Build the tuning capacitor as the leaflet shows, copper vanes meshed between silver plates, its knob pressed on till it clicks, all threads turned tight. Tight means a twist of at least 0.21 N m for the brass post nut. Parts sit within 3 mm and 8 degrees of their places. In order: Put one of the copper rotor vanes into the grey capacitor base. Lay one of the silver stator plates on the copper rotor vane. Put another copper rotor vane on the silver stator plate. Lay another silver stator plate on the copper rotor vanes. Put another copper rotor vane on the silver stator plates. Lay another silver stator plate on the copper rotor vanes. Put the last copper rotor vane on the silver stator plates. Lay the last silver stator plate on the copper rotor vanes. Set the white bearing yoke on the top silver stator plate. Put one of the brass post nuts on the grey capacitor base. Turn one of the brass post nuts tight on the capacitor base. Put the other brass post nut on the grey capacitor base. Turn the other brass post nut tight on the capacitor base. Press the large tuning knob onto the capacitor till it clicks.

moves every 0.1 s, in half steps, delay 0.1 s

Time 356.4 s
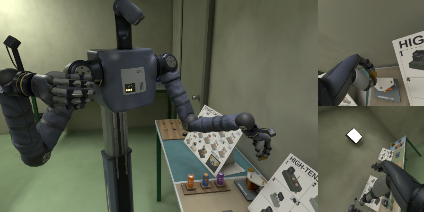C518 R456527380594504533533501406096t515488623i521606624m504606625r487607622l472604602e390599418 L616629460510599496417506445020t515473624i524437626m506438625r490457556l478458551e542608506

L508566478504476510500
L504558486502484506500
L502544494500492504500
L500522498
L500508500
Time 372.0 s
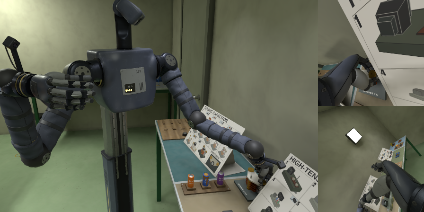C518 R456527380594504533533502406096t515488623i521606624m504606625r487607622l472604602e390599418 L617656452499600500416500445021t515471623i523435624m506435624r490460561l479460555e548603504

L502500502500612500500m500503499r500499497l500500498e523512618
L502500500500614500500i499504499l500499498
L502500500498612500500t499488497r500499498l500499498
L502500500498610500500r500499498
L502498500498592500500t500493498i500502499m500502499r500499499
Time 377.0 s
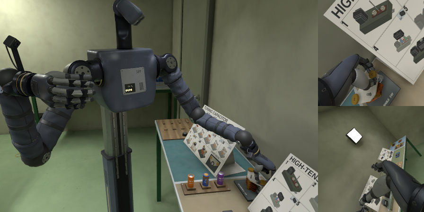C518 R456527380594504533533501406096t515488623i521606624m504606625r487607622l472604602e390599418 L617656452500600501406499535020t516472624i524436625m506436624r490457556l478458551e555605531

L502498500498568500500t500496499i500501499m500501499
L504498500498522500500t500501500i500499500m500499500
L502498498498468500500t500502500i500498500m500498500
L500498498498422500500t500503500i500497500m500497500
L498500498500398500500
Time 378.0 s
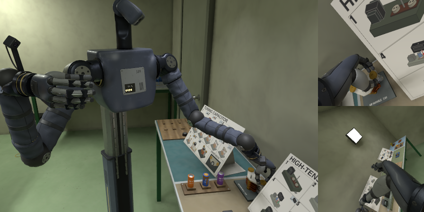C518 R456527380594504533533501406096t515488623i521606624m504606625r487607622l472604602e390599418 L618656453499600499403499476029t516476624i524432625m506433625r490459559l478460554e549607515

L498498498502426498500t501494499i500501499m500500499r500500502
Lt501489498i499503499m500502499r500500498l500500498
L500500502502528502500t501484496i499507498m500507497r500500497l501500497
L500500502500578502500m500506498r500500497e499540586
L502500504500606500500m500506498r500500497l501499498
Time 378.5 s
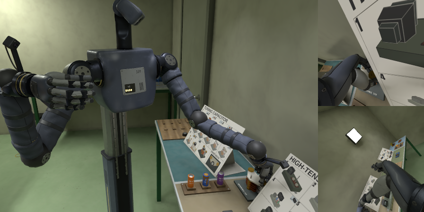C518 R456527380594504533533502406096t515488623i521606624m504606625r487607622l472604602e390599418 L618656452500600500427500432023t515472624i523435625m506434625r490460564l479461558e548601501

L502500504500614500500r500500497l501500498
L502500502500614500500l500500498e529506616
L502500500498612500500t498487497r500499497l500500498
L502500500498610500500
L502500502498608500500t498488497i500503500m500504499l500500498
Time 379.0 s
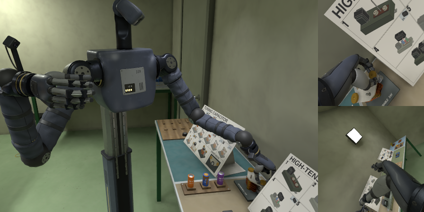C518 R456527380594504533533501406096t515488623i521606624m504606625r487607622l472604602e390599418 L617656452499600501405499531021t517472624i523436624m506436624r490460560l479460554e554606530

L502500502498578500500t499495499i500501500m500502500r500501500l500500499
Lt500501500i500500499m500500499r500501501l500500501
L504500500498478500500t500502500i500499500m500499500
L502500500500430500500t499502500i500498500m500498500r500500501
L500500498500402500500
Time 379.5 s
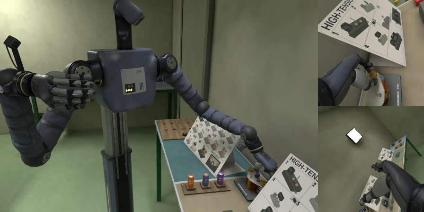C518 R456527380594504533533501406096t515488623i521606624m504606625r487607622l472604602e390599418 L618656452500600500433500574023t518473625i524435624m506435624r490460559l478460553e561601539

L500498498500392498500e450530416
L500498498500390498500i500501500
L500500498502388498500t499499500i500498501m500499501r500500502l501500502
L500500498502388500500t499497500r500500506l501501506
L500498498502390500500t499492498i499500500m500502499r500500505l500500504
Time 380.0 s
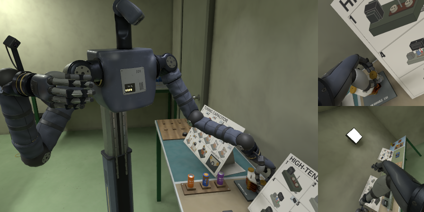C518 R456527380594504533533501406096t515488623i521606624m504606625r487607622l472604602e390599418 L618656453500600499400500490027t516476625i524434624m506433625r490460560l478460554e549607516

L498498498502418500500t501487497i499504499m500505498r500499500l500499500
L500498498502462500500t502484496i499506499m500506498r500500497l501500497
L502500502502518500500i500504499r500500497l501499498e504508522
L502500502500570500500t502487497i500504499m500506498r500500497l501499498
L502500502500602500500r500500497l500500498
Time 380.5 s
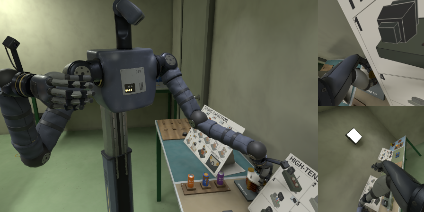C518 R456527380594504533533502406096t515488623i521606624m504606625r487607622l472604602e390599418 L617656452500600500424500435021t515471624i523435625m506434624r490460562l479460556e549601500

L502500502500612500500l500500498
L502500500500614500500t500486496r500499497l500500498e527510618
L502500500498614500500t499486496r500499497l500499498
L502500500498612500500
L502500500498610500500
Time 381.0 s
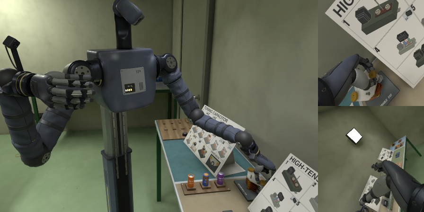C518 R456527380594504533533501406096t515488623i521606624m504606625r487607622l472604602e390599418 L617656452500600501404500527021t516472624i523436625m507435624r490459558l479459553e553607529

L504498500498586500500t499493498i500502499m500502499
L504498500498544500500t500501500i500501500m500501500r500500501l500500501
L502500498498490500500t500502500i500499500m500499500
L500500498500438500500t499502500i500497500m500497500
L500500500500406500500
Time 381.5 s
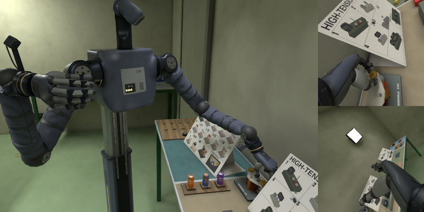C518 R456527380594504533533501406096t515488623i521606624m504606625r487607622l472604602e390599418 L618656452500600500430500572024t517474624i524435625m507435624r491459558l478459553e561601539

L500498498500394498500i500499500
L500498498500390498500e457518402
L500498498500390500500t501499500
L500498498502390500500t499499500i500502501m500503501r500501508l501502507
L500500498502390500500
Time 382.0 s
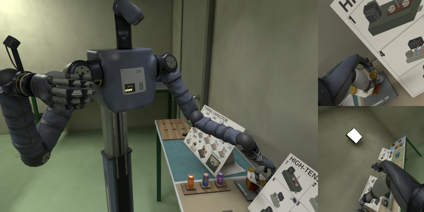C518 R456527380594504533533501406096t515488623i521606624m504606625r487607622l472604602e390599418 L618656453500600499400500494028t516476624i524433625m507433624r490459558l478459553e549607517

L498498498502410500500t499498500i500498501m500498501
L498498498502452500500t501493499i500500499m500499500r499500501l500500501
L500500500502506500500t501486497i499504498m499504498r500500497l500500497
L500500502500562500500t501484496i499507498m499507498r500500497e498534566
L502500504500598500500r500500497
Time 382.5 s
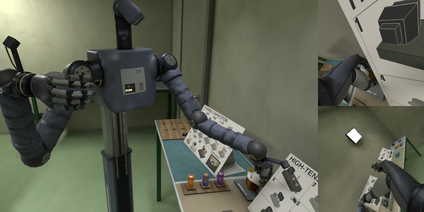C518 R456527380594504533533502406096t515488623i521606624m504606625r487607622l472604602e390599418 L618656452500600500426500433023t515472624i523435624m506434625r490460565l479461559e548601499

L502500504500610500500r500500497l501499497
L502500504500612500500
L502500502500614500500t498486496r500500497l501499498e539496614
L502500502500612500500r500500497l500500498
L502500502498610500500
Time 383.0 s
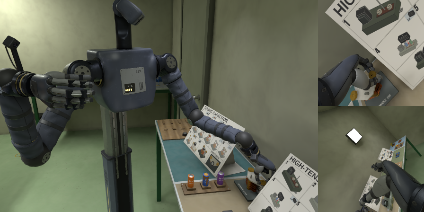C518 R456527380594504533533501406096t515488623i521606624m504606625r487607622l472604602e390599418 L617656452500600500401499513020t517471624i523437624m506435625r490460560l479460555e552607527

L504500502498592500500t498492498i500502500m500502499r500500499l500500499
L506498502498552500500t500499500i500501500m500501500r500500501l500500501
L506500502498518500500t500501500i500499500m500499500
Lt499502500i500498500m500497500
L502500502r500500501
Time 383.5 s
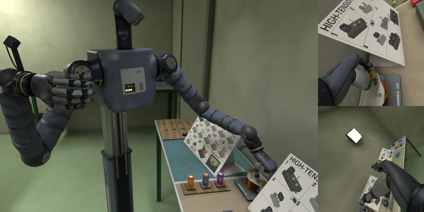C518 R456527380594504533533501406096t515488623i521606624m504606625r487607622l472604602e390599418 L617656452500600500435500576023t519473624i524436625m506435625r491460559l479460554e562600539

Li500498500
Li499500500
L500500500500484500500
L500500498500444500500i500501500
L498500498500410500500
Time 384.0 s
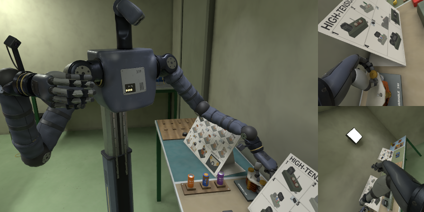C518 R457527381594504533533501406096t515488623i521606624m504606625r487607622l472604602e390599418 L618656453500600500432500573027t518475624i523434625m506432625r491460560l479460554e561600539

L498498498500394500500
L500498498500390498500
L502500498502388498500e467502392
L500500498502388500500t498500500i500501501m501503501r499500506l500501505
L502498500502388500500t498495499i500500501m501501500
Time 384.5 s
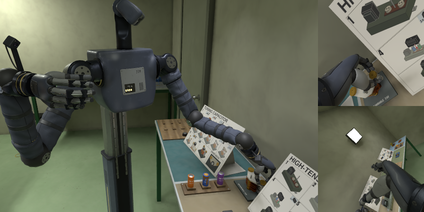C518 R456527380594504533533501406096t515488623i521606624m504606625r487607622l472604602e390599418 L618657453500600499401499488027t517475624i523434625m506432625r491460560l479460554e549608518

L500498500502402500500t499490498i500502499m500503499r500499502l500500502
L498498498502444500500t501484496i500505498m500505498r500500497l501499497
L500498500502494500500t502485496i500505498r500500497l501499497
L504498502500550500500i499506499m500505498r500500497l501499498e500526556
L504498502500592500500r500500497l500500498e507540604
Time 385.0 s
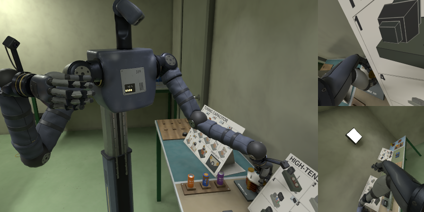C518 R456527380594504533533502406096t515488623i521606624m504606625r487607622l472604602e390599418 L617657452500600500428499430021t514471624i524436625m506435625r490460563l479460556e548601498

L502500502500610500500l500500498
L502500502500612500500t500486497r500499497l500500498
L502500500500612500500e535498614
L502500500498612500500r500499498l500499498
L502500500498610500500
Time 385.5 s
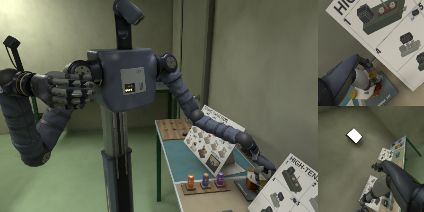C518 R456527380594504533533501406096t515488623i521606624m504606625r487607622l472604602e390599418 L617657452499600501400499509021t516472624i523437625m506436624r490460559l479460553e552607527

L502500502498598500500t499491497i500503499m500503499
L504500502498560500500t500497500i500501500m500501500l500501501
L504500500498514500500t500501500i500499500m500499500r500500501
L502500500500458500500t499502500i500498500m500497500
L500500500500416500500t499502500i500497500m500496500
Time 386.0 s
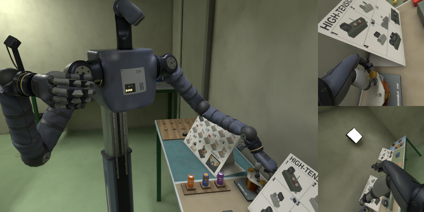C518 R456527380594504533533501406096t515488623i521606624m504606625r487607622l472604602e390599418 L618657452500600500433500575023t517473625i524436625m506436624r490459557l478460553e562600540

L500500498500396500500m500498500
L500498498500390498500t500501500
L500498498500388498500m500501500e463506394
L500500498502388500500t500495500i500503500m500502501r500501508l501501507
L502500500502388500500m500503501
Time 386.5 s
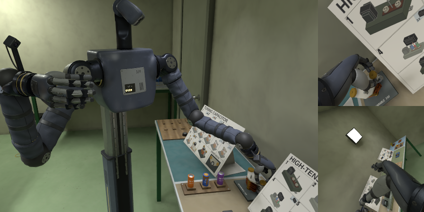C518 R456527380594504533533501406096t515488623i521606624m504606625r487607622l472604602e390599418 L618657453499600499400499503028t515476625i524433625m506432624r490459558l478460553e550607520

L498500500502396500500t500495499i500501500m500499500l501500505
L498498498502434500500t501490497i499502499m500501499r500499499l500499499
L500498498502482500500t501486496i499504499m500503499r500500497
L502498502502540500500t501487496i499505498m500505498l501500497
L502498504500586500500t502489497r500500497l501500498e499546596
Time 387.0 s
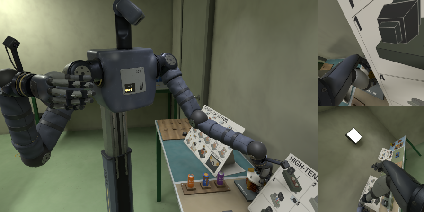C518 R456527380594504533533502406096t515488623i521606624m504606625r487607622l472604602e390599418 L617657452500600500428499431022t514471624i523435625m506434625r490460564l479460558e549600498

L502498504500608500500t501487497i500505499m500506498r500500497l501500498
L502498502500612500500r500500497l500500498
L502500502498614500500m500504499r500500497l500500498
L502500500498614500500t499486496l500500498e545482608
L502500502498610500500
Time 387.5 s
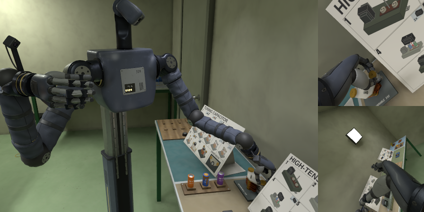C518 R456527380594504533533501406096t515488623i521606624m504606625r487607622l472604602e390599418 L617657452499600501401499515021t517472624i524437625m506435624r491460560l479460554e551607525

L502500502498604500500t499489497i499503499m500503499r500499499l500500498
L504498500498568500500t499496499i500501499m500501499r500499500l500499500
L504498500498522500500t500501500i500499500m500499500r500500501l500500501
L502498500498468500500t499502500i500498500m500498500
L502500500500422500500t499503500i500497500m500497500
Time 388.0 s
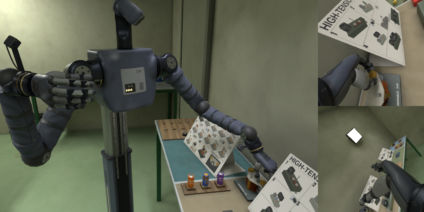C518 R456527381594504533533501406096t515488623i521606624m504606625r487607622l472604602e390599418 L617657452500600500434499575023t517473624i524436625m506435624r491460559l479460553e562600539

L500500498500398500500m500498500
L500498498500390498500t500501500
L500498498500390498500e461512398
L500500498502390500500t499497500i500500501m500501501r499500506l500501506
L500500498502388500500t499498500i500503501m500503501r499500507
